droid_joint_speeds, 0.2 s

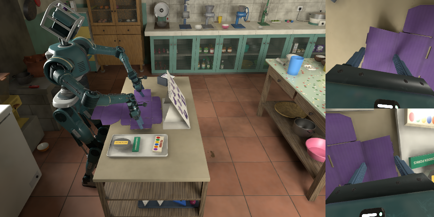R joints 71 39 -101 89 46 -69 57, 538 -250 30, 37 -25 -90, 7 -95 30, 80. L joints 70 37 -100 95 45 -80 73, 498 220 31, 32 31 -90, 9 -95 -30, 80. Torso joints 425. Base. Camera 735 -1469 980, -3 83 -55, 100 3 -1

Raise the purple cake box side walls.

[0.16, -0.46, -0.35, -0.11, -0.26, -0.70, 0.26, 0.34, 0.16, -0.53, -0.30, -0.30, -0.02, -0.67, 0.07, 0.34, 0.003, 0.000, 0.000, 0.00]
